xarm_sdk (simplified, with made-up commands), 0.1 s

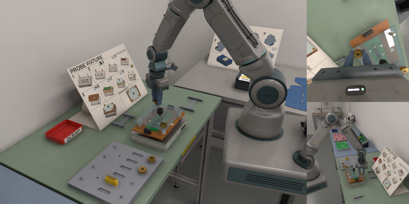R 481 -165 112, 0 0 -100, -77 63 0, 25. Base. Camera 203 920 725, 23 -84 -48, -96 -26 0
arm.set_servo_cartesian([481.1, -164.5, 112.4, -179.9, -0.3, -129.4])
arm.set_gripper_position(197)
base.move(0.0, 0.0, 0.0)

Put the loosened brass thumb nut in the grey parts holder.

arm.set_servo_cartesian([480.7, -163.4, 113.2, -179.9, -0.3, -99.4])
arm.set_gripper_position(169)
